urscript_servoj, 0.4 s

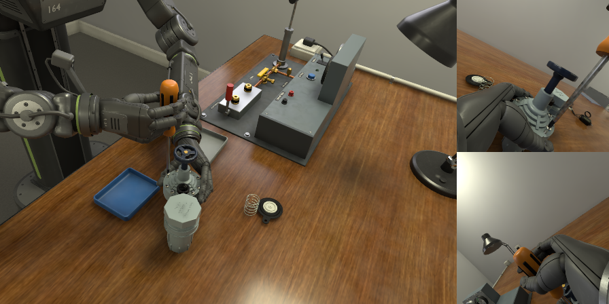R joints 62 72 -75 107 46 8 117, 569 -205 252, 24 97 -9, 97 -23 6, 23, tips 13 22 105, 20 57 105, 5 57 106, -8 34 53, -18 33 48. L joints 50 -3 -70 58 -1 -12 127, 601 -223 70, 8 -95 -31, -100 -8 0, 72, tips 13 1 105, 18 -88 105, 3 -79 106, -10 -79 103, -23 -77 90. Torso joints 638. Camera 840 -581 566, -29 69 -67, 87 49 12
servoj([1.0853, 1.2577, -1.3161, 1.8707, 0.7956, 0.1430, 2.0371]) # right
rq_move(183) # right
set_thumb([0.013, 0.022, 0.105]) # right
set_index([0.020, 0.057, 0.105]) # right
set_middle([0.005, 0.057, 0.106]) # right
set_ring([-0.008, 0.034, 0.053]) # right
set_little([-0.018, 0.033, 0.048]) # right
servoj([0.8706, -0.0517, -1.2293, 1.0082, -0.0141, -0.2127, 2.2085]) # left
rq_move(28) # left
set_thumb([0.013, 0.001, 0.105]) # left
set_index([0.018, -0.088, 0.105]) # left
set_middle([0.003, -0.079, 0.106]) # left
set_ring([-0.010, -0.079, 0.103]) # left
set_little([-0.023, -0.077, 0.090]) # left
set_torso([0.638])

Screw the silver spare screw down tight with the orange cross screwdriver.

servoj([1.5422, 1.1870, -1.8447, 1.6413, 0.3857, 0.5441, 2.5257]) # right
set_thumb([0.013, 0.022, 0.104]) # right
set_index([0.020, 0.056, 0.105]) # right
servoj([0.8709, -0.0505, -1.2308, 1.0063, -0.0109, -0.2114, 2.2095]) # left
rq_move(76) # left
set_thumb([0.012, -0.018, 0.106]) # left
set_index([0.016, -0.079, 0.107]) # left
set_middle([0.003, -0.065, 0.105]) # left
set_ring([-0.010, -0.077, 0.103]) # left
